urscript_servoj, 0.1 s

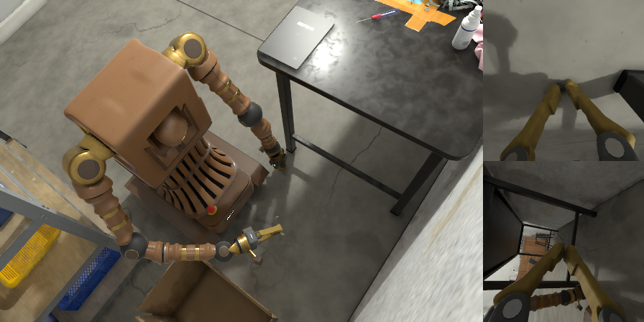R joints 31 25 122 73 136 21 -13, 527 -10 376, 47 85 -22, -8 -20 -98, 2. L joints 42 3 -8 41 -25 10 48, 290 307 16, 16 5 -99, -32 95 -1, 10. Torso joints 11. Camera 791 -197 1681, -37 23 -90, 78 60 -17
servoj([0.5457, 0.4358, 2.1258, 1.2730, 2.3750, 0.3669, -0.2226]) # right
rq_move(250) # right
servoj([0.7357, 0.0539, -0.1417, 0.7103, -0.4282, 0.1776, 0.8381]) # left
rq_move(230) # left
set_torso([0.011])

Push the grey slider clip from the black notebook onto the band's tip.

rq_move(255) # right
servoj([0.7828, 0.0312, -0.1850, 0.8049, -0.3811, 0.2262, 0.8308]) # left
rq_move(236) # left
